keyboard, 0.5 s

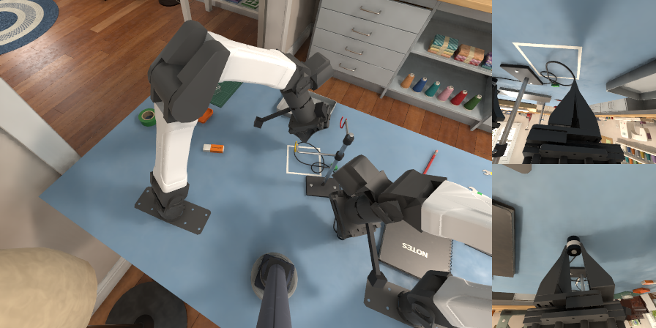R 239 605 178, -6 97 25, -98 0 -22, 23. L 167 587 446, 51 85 -15, 29 -1 96, 0. Camera 631, 0 85 53, 100 0 0

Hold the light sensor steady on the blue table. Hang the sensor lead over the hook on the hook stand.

R> x1 L> a25 r17 w7
